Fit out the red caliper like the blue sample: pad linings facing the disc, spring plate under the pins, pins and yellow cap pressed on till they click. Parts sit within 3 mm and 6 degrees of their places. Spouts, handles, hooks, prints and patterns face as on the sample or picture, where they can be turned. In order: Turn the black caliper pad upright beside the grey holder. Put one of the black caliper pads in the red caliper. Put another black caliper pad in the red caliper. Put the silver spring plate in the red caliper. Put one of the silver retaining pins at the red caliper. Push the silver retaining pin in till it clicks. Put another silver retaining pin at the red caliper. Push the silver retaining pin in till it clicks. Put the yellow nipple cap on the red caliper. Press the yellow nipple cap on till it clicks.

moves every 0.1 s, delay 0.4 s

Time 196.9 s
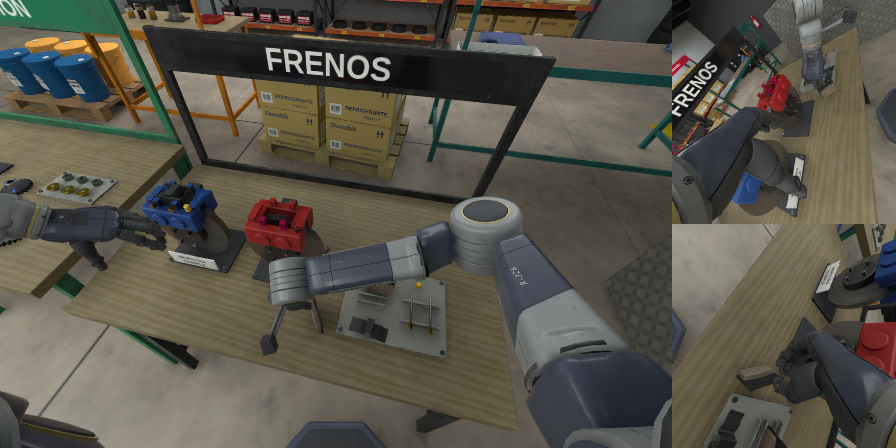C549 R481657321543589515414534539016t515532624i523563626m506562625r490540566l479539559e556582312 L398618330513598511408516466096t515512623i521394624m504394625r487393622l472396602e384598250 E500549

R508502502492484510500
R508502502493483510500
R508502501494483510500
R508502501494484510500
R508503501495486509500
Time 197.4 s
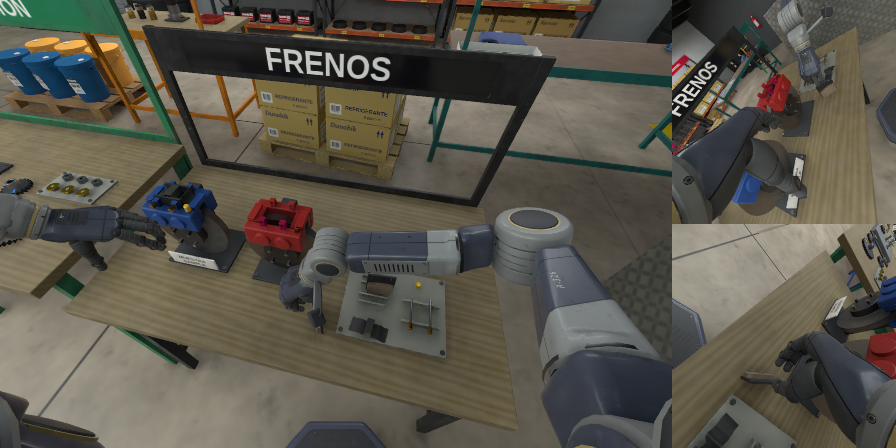C549 R485658322524597508403523506017t515531624i524563625m506563625r490540566l479539560e572584309 L398618330513598511408516466096t515512623i521394624m504394625r487393622l472396602e384598250 E500549

R507504501497488507500
R506504501498491505500
R505504500499494504500
hold
R502501499500499501500
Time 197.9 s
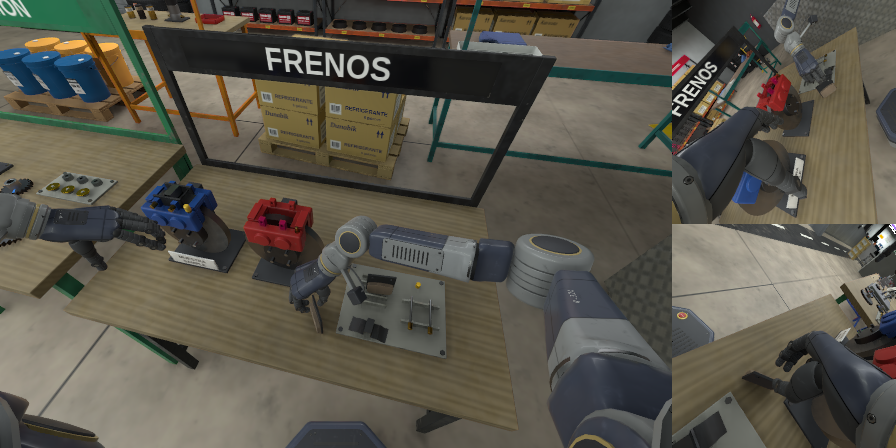C549 R488660323504600501403505477018t515531624i524564625m506563625r490540566l479539560e580592303 L398618330513598511408516466096t515512623i521394624m504394625r487393622l472396602e384598250 E500549

hold
hold
hold
hold
hold
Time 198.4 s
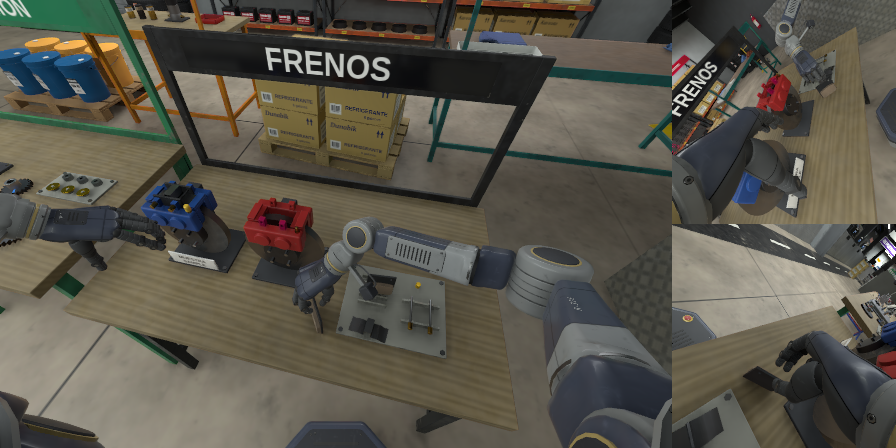C549 R489661323499600500405499469018t515531624i524564625m506563625r490540566l479539560e581596301 L398618330513598511408516466096t515512623i521394624m504394625r487393622l472396602e384598250 E500549

R501500499
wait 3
R501505499500499500500
R502511499e495502501
R502514499500499499500
R502513500t500501500
R501510499500499500500t500506499i499498500m500498500r500500499l500500499
R501506499t500504500i500497500m500497500r501500500
Rt500504500i500495500m500496500
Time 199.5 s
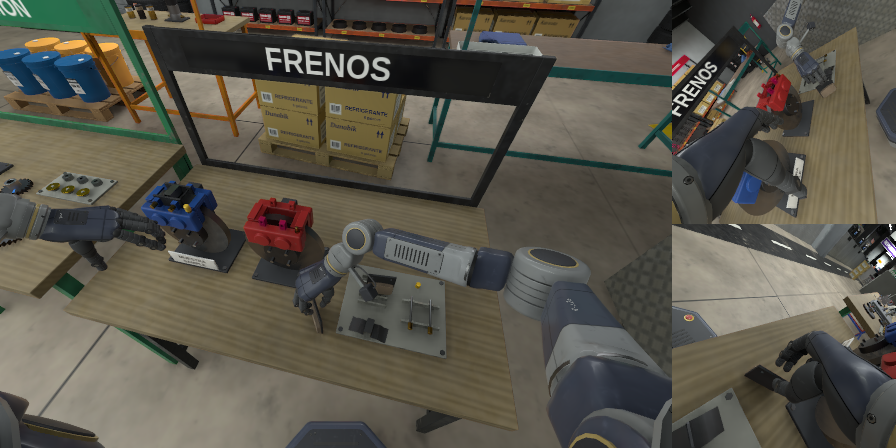C549 R489664323500600500405500468018t515531624i524564625m506563625r490540566l479539560e580596301 L398618330513598511408516466096t515512623i521394624m504394625r487393622l472396602e384598250 E500549

Rt500503500i500495500m500495500
Rt500504500i500495500m500495500r499500500
Rt500504500i500495500m500495500r499500500
Rt500504500i500495500m500495500
Rt500499500m501500500
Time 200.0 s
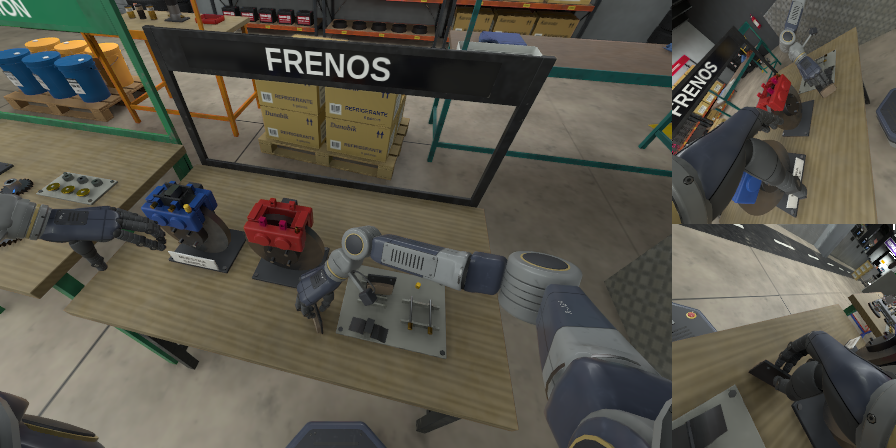C549 R489669324500600500406500467011t515535624i524561625m506560625r491540566l478539559e578598300 L398618330513598511408516466096t515512623i521394624m504394625r487393622l472396602e384598250 E500549

Rt500506498i499497499m500498499r500500499
R501500499t501513495i498495497m500495497r500500497l501501498
Rt502518493i498494497m499492496
Ri498493497r500500497l501501497
Rr500500497
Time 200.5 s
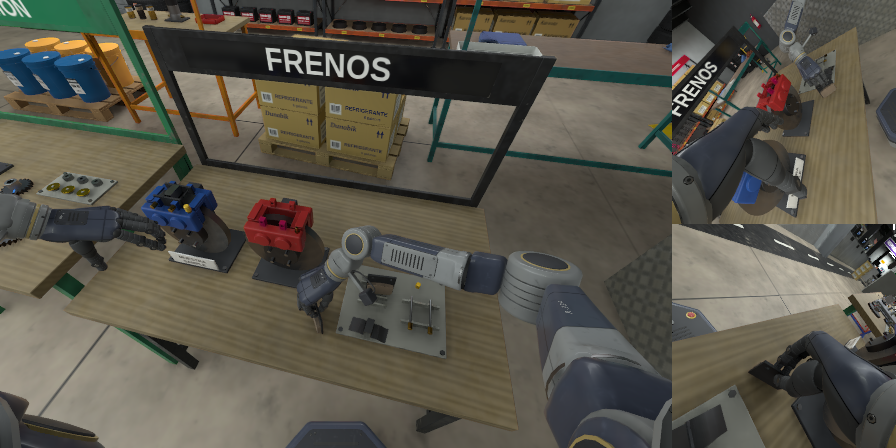C549 R489669324500600500406500467002t515537625i524555626m506555626r490540566l478539559e578598300 L398618330513598511408516466096t515512623i521394624m504394625r487393622l472396602e384598250 E500549

Ri499492497l500500498
R501497499r500500497l500500498
R501494499
R501485499r500501497l500501498
R500474499500502500500
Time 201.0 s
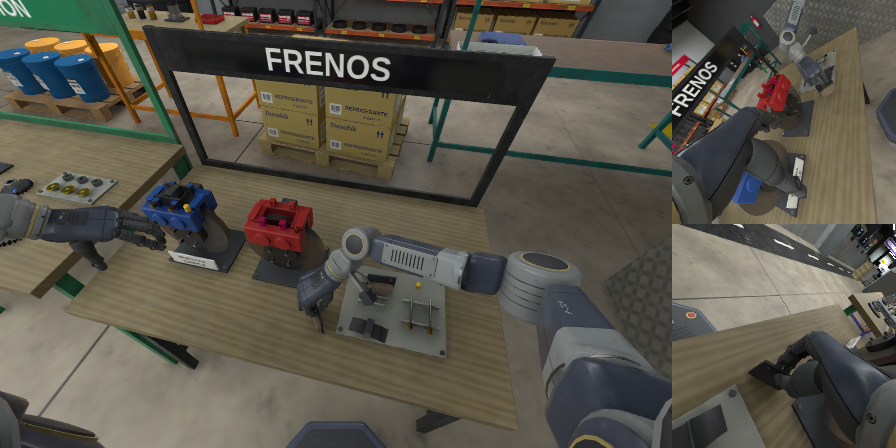C549 R489669324500600500406500467000t515540624i523555625m506555625r490540562l479540556e578598300 L398618330513598511408516466096t515512623i521394624m504394625r487393622l472396602e384598250 E500549

R500461500500511500500r500501497l500501498e513480505
R500454500500520499500e518473506
R499453501500527499500e517470506
R498455502499530498500r500501499l500500499e512467507
R497456504499532498500
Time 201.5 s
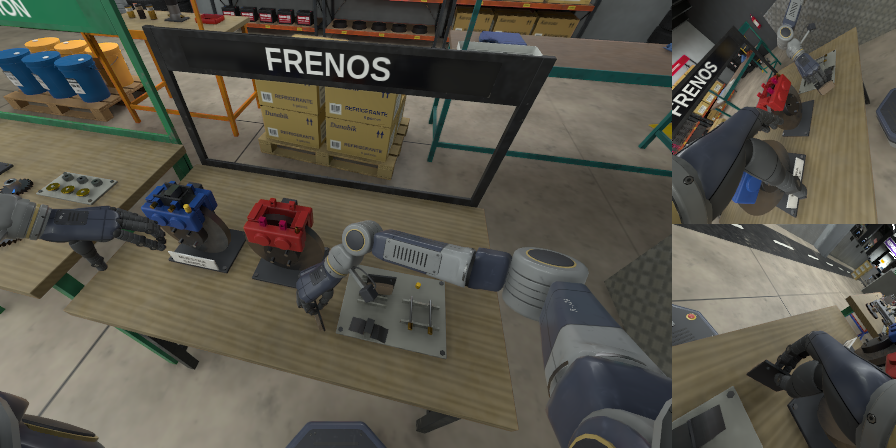C549 R489663323500600500405500468000t515540624i524554625m506555625r490541558l478541553e580596301 L398618330513598511408516466096t515512623i521394624m504394625r487393622l472396602e384598250 E500549

R496457506500533498500
R495457507500533498500
R494457509500533498500
R492458512500533498500e478470513
R490459514501533498500e472467514
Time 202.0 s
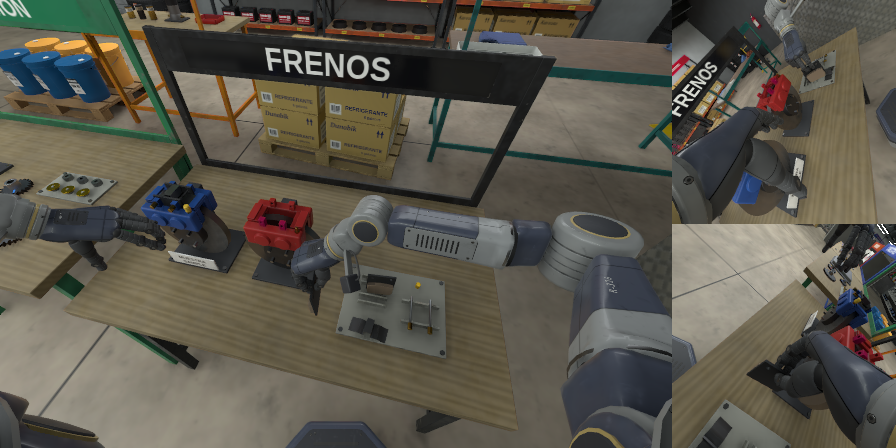C549 R488639325503600499401503516000t515540624i524554625m506555625r490542556l478542551e587579304 L398618330513598511408516466096t515512623i521394624m504394625r487393622l472396602e384598250 E500549

R489461516501533497500
R487463519501532497500
R485466523502532497500
R484470526502532497500e452475505
R482475529502532497500
